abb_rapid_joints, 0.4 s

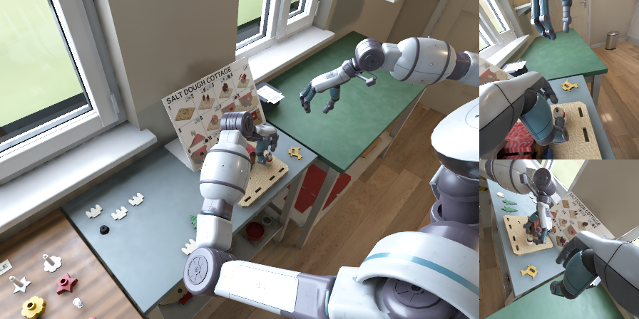R joints 122 84 -91 122 92 -53 -3, 611 -350 202, 1 0 -100, 76 64 1, 45, tips 21 25 153, 30 91 155, 6 91 154. L joints 80 18 -53 95 76 -79 -10, 646 -139 65, -29 -7 -95, -25 97 0, 22, tips 24 -29 133, 25 -88 136, 9 -54 91. Torso joints 393. Base. Camera 226 533 926, 42 -50 -75, -72 -69 6
T_ROB_R: MoveAbsJ [122.1,84.3,-90.6,122.1,92.4,-53.3,-2.9], vmax, fine, tool0;
T_ROB_R: g_MoveTo 45.5;
T_ROB_R: Set_thumb [20.7,24.8,153.0];
T_ROB_R: Set_index [29.9,90.9,154.7];
T_ROB_R: Set_middle [5.7,90.5,154.3];
T_ROB_L: MoveAbsJ [80.3,17.9,-52.7,95.4,76.5,-79.4,-9.7], vmax, fine, tool0;
T_ROB_L: g_MoveTo 21.8;
T_ROB_L: Set_thumb [24.2,-28.8,133.4];
T_ROB_L: Set_index [24.9,-87.6,135.5];
T_ROB_L: Set_middle [8.6,-54.4,90.7];
Set_torso [393.3];
Set_base [0.0,0.0,0.0];

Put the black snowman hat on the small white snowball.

T_ROB_R: MoveAbsJ [122.1,84.3,-90.6,122.2,92.3,-53.4,-2.8], vmax, fine, tool0;
T_ROB_R: g_MoveTo 45.9;
T_ROB_R: Set_thumb [20.9,24.6,153.0];
T_ROB_R: Set_index [29.8,90.2,154.7];
T_ROB_R: Set_middle [5.7,90.4,154.3];
T_ROB_L: MoveAbsJ [81.8,23.5,-50.0,103.6,75.9,-81.1,0.8], vmax, fine, tool0;
T_ROB_L: g_MoveTo 21.7;
T_ROB_L: Set_thumb [24.0,-29.1,133.4];
T_ROB_L: Set_index [24.8,-87.4,135.6];
T_ROB_L: Set_middle [8.6,-54.3,91.8];
Set_base [0.1,-0.1,0.0];
